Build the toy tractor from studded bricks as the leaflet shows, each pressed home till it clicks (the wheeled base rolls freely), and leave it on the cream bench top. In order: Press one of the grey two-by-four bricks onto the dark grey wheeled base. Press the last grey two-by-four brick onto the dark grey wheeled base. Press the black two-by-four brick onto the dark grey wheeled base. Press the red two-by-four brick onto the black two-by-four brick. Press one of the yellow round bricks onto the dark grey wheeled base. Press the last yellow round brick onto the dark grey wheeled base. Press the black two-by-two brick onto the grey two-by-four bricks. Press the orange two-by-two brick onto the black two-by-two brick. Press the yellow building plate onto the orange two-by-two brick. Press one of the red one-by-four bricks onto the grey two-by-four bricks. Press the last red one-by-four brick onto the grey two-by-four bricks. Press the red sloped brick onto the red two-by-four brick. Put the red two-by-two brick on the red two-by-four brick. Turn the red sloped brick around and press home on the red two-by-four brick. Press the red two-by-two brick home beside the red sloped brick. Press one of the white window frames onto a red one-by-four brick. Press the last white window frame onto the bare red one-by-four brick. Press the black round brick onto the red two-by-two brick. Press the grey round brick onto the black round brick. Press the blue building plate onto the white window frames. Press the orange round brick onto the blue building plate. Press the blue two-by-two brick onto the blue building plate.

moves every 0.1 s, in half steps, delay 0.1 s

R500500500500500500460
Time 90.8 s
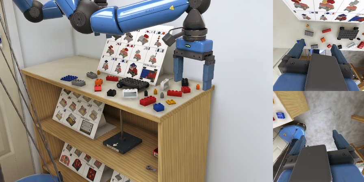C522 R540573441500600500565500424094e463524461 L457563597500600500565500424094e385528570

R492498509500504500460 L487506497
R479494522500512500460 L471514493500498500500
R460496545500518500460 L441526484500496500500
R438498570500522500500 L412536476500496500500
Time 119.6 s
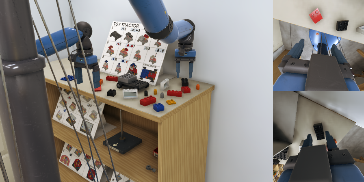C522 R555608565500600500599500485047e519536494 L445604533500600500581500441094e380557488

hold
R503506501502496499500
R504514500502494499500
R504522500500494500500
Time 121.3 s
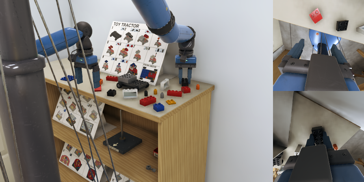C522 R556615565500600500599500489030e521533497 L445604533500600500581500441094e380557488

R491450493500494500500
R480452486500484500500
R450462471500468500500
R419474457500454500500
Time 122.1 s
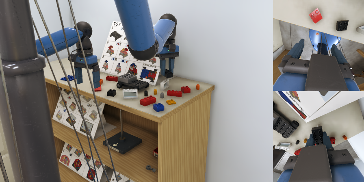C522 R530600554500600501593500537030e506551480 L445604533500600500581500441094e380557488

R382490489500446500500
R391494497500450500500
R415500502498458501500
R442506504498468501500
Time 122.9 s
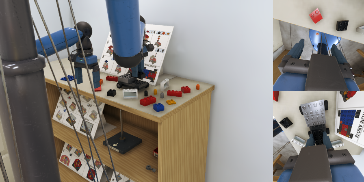C522 R500601552500600500563500578030e493556474 L445604533500600500581500441094e380557488

hold
hold
R501502497
R500506496
R499516498498500501500
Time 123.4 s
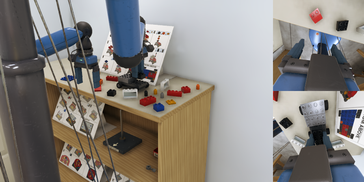C522 R500601552500600501563500578030e493556473 L445604533500600500581500441094e380557488

R500526500
R498522501
R497512502
R498506501
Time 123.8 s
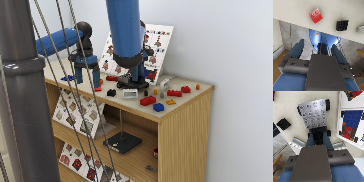C522 R499606552499600500563501578030e493556473 L445604533500600500581500441094e380557488

R500504500
R500502500
R500502500
R500502500
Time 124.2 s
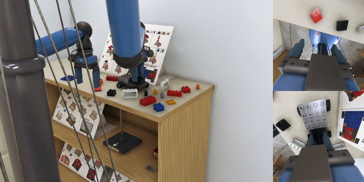C522 R499607552499600500563501578030e493556473 L445604533500600500581500441094e380557488

R500502500
R500504500
R500508500
R500516500
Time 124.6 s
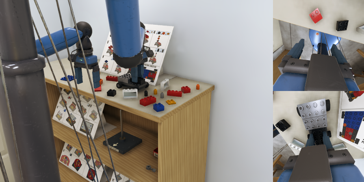C522 R499607552499600500563501578030e493556473 L445604533500600500581500441094e380557488

R501526497
R501534497
R502536496
R502536496
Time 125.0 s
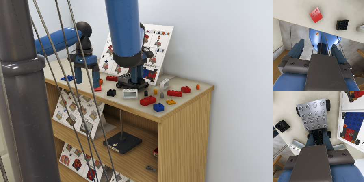C522 R499608553500600500563500577030e493556474 L445604532500600500581500441094e380557488

R504534495
R504520495
R502506496
R501502497
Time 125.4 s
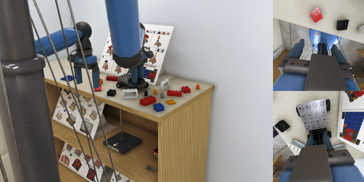C522 R499608552500600500563500577030e493556473 L445604532500600500581500441094e380557488

hold
hold
hold
hold
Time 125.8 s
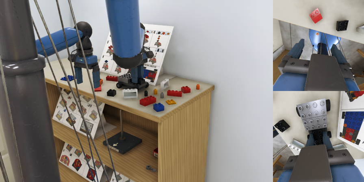C522 R499608552500600500563500577030e493556473 L445604533500600500581500441094e380557488

R500502500499500498510
hold
hold
hold
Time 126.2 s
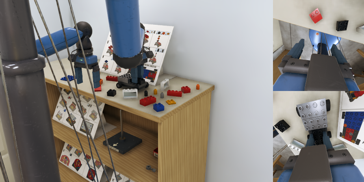C522 R499608552500600500563500577037e493556473 L445604533500600500581500441094e380557488

R500498500
R500484500500500500500
R502468499
R504464491500502500500
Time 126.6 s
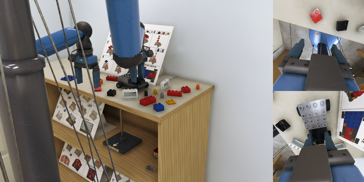C522 R499606552500600500563500577040e492556473 L445604533500600500581500441094e380557488

R508470479500504500539
R515488451500506500500
R524506423500508500500
R528516402500510500500
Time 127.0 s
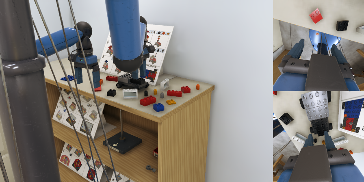C522 R502601545500600500566500575043e493558469 L445604533500600500581500441094e380557488

R528518395500512500500
R524516395500512500500
R519516403500510500500
R513514425497508499500
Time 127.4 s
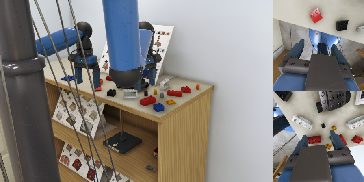C522 R507604525500600501572499570079e492563448 L445604533500600500581500441094e380557488

R507514449497506499500
R503514470499504498500
R501512486500504500500
R501506495
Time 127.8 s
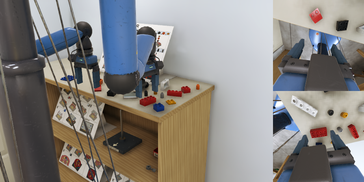C522 R509608512500600500575499566079e489564436 L445604533500600500581500441094e380557488

hold
hold
R501506502
R501514502
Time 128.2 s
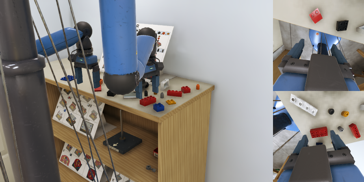C522 R509608511500600500576500565079e489564435 L445604533500600500581500441094e380557488

R503522501
R502526499
R500524500
R500518500500500500460
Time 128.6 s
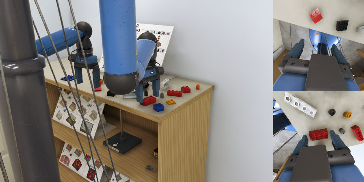C522 R509613511500600500576500565079e489564435 L445604533500600500581500441094e380557488

R500510500500500500460
R500506500500500500460
R500502500500500500460
R500502500500500500490
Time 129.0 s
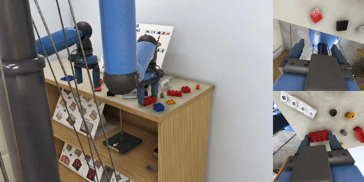C522 R510615512500600500576500565062e489564435 L445604533500600500581500441094e380557488

R500502500500500500490
R500502500500500500490
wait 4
R500480500
R500460500500502500500
R500450504500512500500
R498452513500526500500
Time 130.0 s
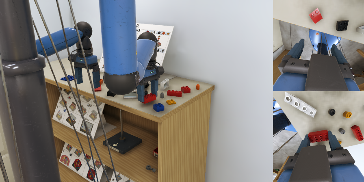C522 R510611512500600500576500565062e489564435 L445604533500600500581500441094e380557488

R492464533500546500500
R488476554500564500500
R485482569498574501500
R482484580500576500500
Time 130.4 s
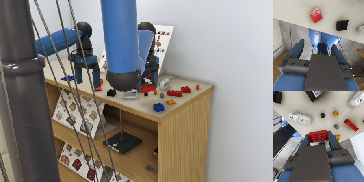C522 R508603518500600500593500537062e491563443 L445604533500600500581500441094e380557488

R478486585500578500500
R476486589501578502500
R474484590501574502500
R476486584500568500500
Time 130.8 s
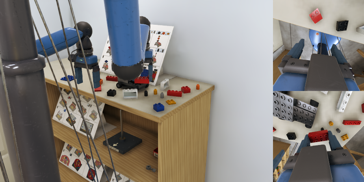C522 R504600537500600499598500478062e493560460 L445604533500600500581500441094e380557488

R480494565502554499500
R488500542502540499500
R493504520501522502500
R497506507501510502500
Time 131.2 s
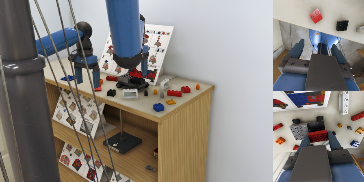C522 R499599552500600499580499440062e493556474 L445604533500600500581500441094e380557488

R500506500
hold
hold
hold
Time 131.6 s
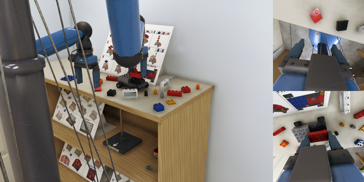C522 R499600552500600500578500437062e493555474 L445604533500600500581500441094e380557488

R500504500
R500508500
R502508499502500499500
R500506500
hold
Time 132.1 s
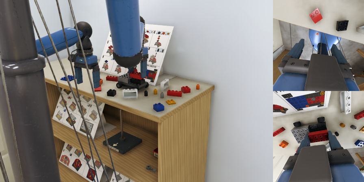C522 R499601552500600500578500437062e493556474 L445604533500600500581500441094e380557488

R500502500
hold
R500504500
R500504500
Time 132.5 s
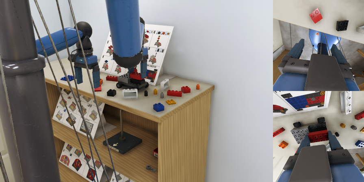C522 R499602553500600501578500437062e493556474 L445604533500600500581500441094e380557488

R500506500
R502516499
R502526499
R501534497
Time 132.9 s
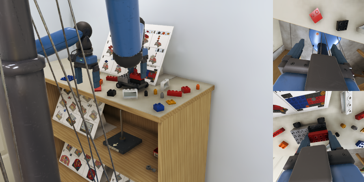C522 R499602553500600501578500437062e493556474 L445604533500600500581500441094e380557488

R501534497
R502536496
R502534496
R502520496
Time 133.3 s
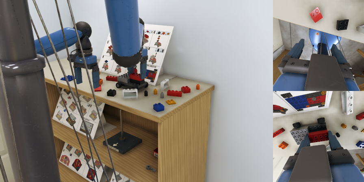C522 R499603553500600501578500437062e493555474 L445604532500600500581500441094e380557488

R502504496
R502502496
hold
hold
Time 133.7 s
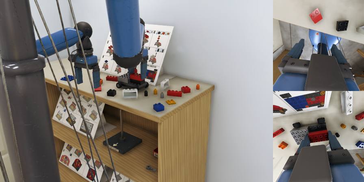C522 R499603553500600501578500437062e493556473 L445604533500600500581500441094e380557488

hold
R500500500
hold
R500500500498500501510
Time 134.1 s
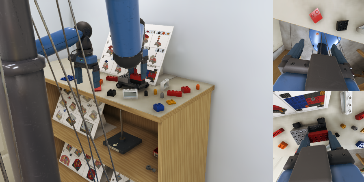C522 R499603552500600501577500437062e493556473 L445604533500600500581500441094e380557488

hold
hold
hold
R500498500
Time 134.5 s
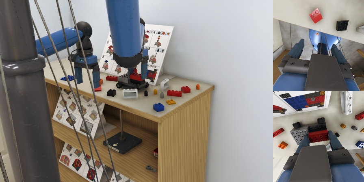C522 R499603553500600500577500437072e493556474 L445604533500600500581500441094e380557488

R500482500
R502466499
R514466489
R533474473500500500460
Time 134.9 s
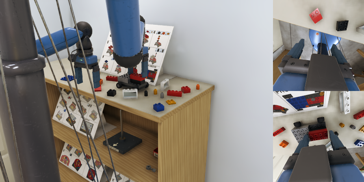C522 R499599552500600500577500437072e493555474 L445604533500600500581500441094e380557488

R559488454500502500460
R580502439500502500460
R576520443500502500500
R561534457499504498469
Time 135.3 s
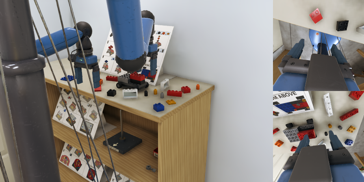C522 R511596543499600500577501436062e496558467 L445604533500600500581500441094e380557488

R535546477
R515550494
R504538500
R500522500
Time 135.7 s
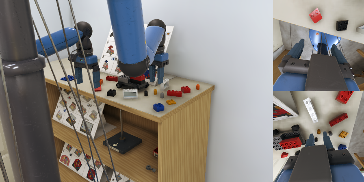C522 R520605537500600500576500435032e497560462 L445604533500600500581500441094e380557488

hold
R500502500
hold
hold
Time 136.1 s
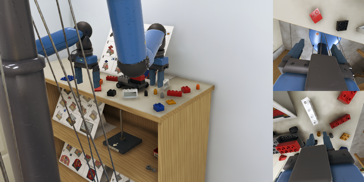C522 R520608537500600500576500435031e497560462 L445604533500600500581500441094e380557488

hold
hold
R500506500
R500514500
R499522498
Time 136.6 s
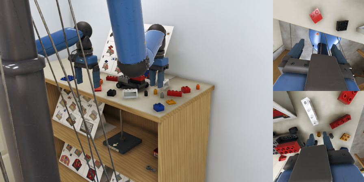C522 R520609537500600500576500435031e497560462 L445604533500600500581500441094e380557488

R500526500500502500500
R500522500
R500516500500500500468
R500512500
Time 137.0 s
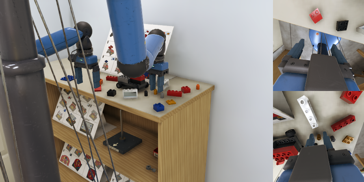C522 R520614537500600500575500434031e497560461 L445604533500600500581500441094e380557488

R500506500
hold
R500500500
hold
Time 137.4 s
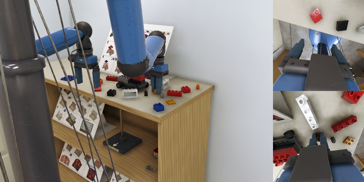C522 R520616537500600500575500434014e497560461 L445604533500600500581500441094e380557488

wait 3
R500482500
R498462501
R498436504
R493418511
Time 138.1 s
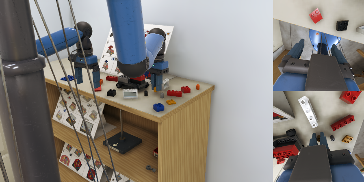C522 R520612537500600500575500434014e497560461 L445604533500600500581500441094e380557488

R479418531500498500500
R465430555
R458452567498496501500
R458478567
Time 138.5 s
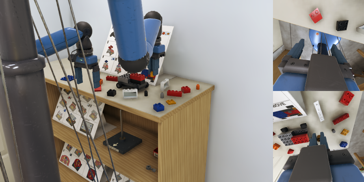C522 R516595544500600500576500435014e497557469 L445604533500600500581500441094e380557488

R470504548500498500500
R483520526
R493520509
R498514501
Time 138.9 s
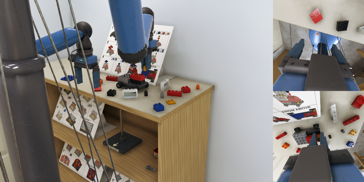C522 R509594555500600499577499437014e496553479 L445604533500600500581500441094e380557488

hold
R500502500
hold
hold
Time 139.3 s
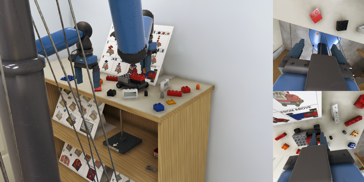C522 R509596555500600500577500436014e496553478 L445604533500600500581500441094e380557488

R501512497
R501522497
R499526498500498500500
R499526498
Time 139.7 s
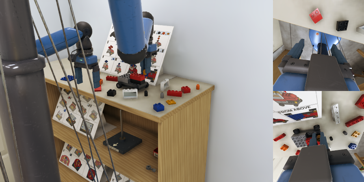C522 R509599555500600500577500436014e496554478 L445604533500600500581500441094e380557488

R499526498
R499526498
R499518498
R499510498
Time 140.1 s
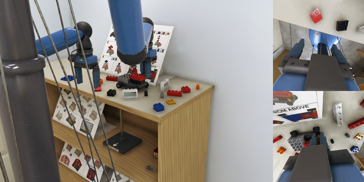C522 R509605555500600499578500437014e496554476 L445604533500600500581500441094e380557488

R500506500
R500504500
R500502500
R500502500
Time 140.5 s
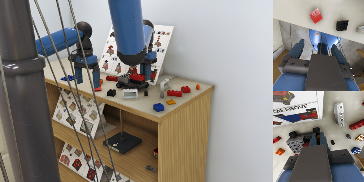C522 R509606555500600500578500437014e496554476 L445604533500600500581500441094e380557488

R500504500
hold
R500502500
R500506500
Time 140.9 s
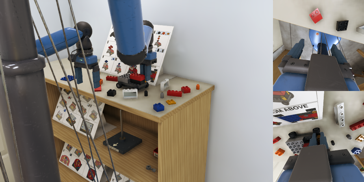C522 R509607555500600500578500437014e496554476 L445604533500600500581500441094e380557488

R500510500
R500514500
hold
hold
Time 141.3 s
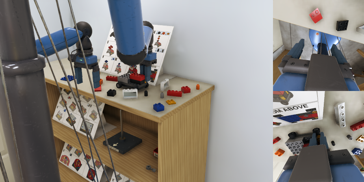C522 R508608555500600500578500437014e496554476 L445604533500600500581500441094e380557488

R501506497
R501502497
hold
hold
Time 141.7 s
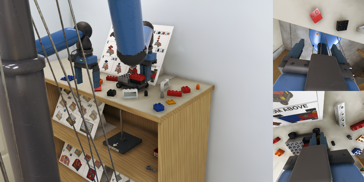C522 R509608555500600500578500437014e496554476 L445604533500600500581500441094e380557488

hold
R500500500500500500510
hold
hold
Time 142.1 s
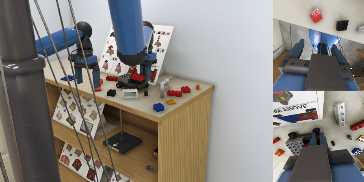C522 R509608555500600500578500437014e496554476 L445604533500600500581500441094e380557488

hold
hold
hold
R500488500
R500470500
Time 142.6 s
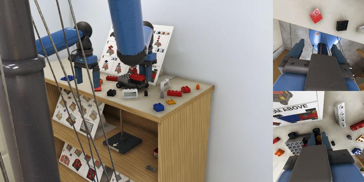C522 R509608555500600500578500437024e496554476 L445604533500600500581500441094e380557488

R500452500
R502442499
R518452487500504500500
R543480470500506500500
